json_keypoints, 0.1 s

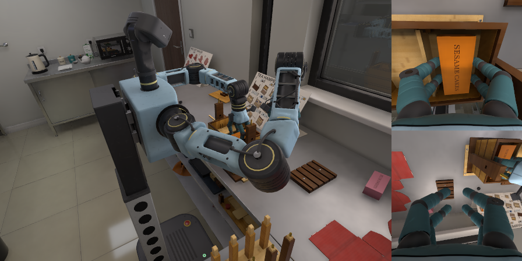R 411 -300 341, 19 15 -97, -3 99 15, 21, tips 19 -18 131, 19 18 131, -19 18 131, -19 -18 131. L 389 -97 174, 0 -10 -99, 0 -99 10, 52, tips 19 33 131, 19 -35 131, -19 -34 131, -19 34 131. Base. Camera -112 -763 753, 33 77 -54, 89 -45 -9
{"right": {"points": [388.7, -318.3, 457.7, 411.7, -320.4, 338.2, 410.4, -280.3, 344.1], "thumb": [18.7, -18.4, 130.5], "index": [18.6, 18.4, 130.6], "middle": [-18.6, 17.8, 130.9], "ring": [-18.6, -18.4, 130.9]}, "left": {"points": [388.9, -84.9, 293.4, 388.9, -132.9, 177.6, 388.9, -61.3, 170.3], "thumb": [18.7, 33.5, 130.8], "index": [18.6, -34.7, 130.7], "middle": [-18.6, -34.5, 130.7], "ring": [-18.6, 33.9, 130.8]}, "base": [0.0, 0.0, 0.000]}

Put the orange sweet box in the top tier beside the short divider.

{"right": {"points": [389.2, -317.9, 457.6, 412.1, -320.3, 338.1, 410.8, -280.1, 344.0], "index": [18.6, 19.1, 130.7], "middle": [-18.6, 18.5, 131.1], "ring": [-18.6, -18.5, 130.9]}, "left": {"points": [389.1, -84.6, 296.8, 389.2, -136.2, 181.5, 389.3, -57.7, 173.4], "thumb": [18.7, 37.5, 130.8], "index": [18.6, -39.7, 130.7], "middle": [-18.6, -39.5, 130.7], "ring": [-18.6, 37.9, 130.8]}, "base": [0.0, 0.1, 0.000]}
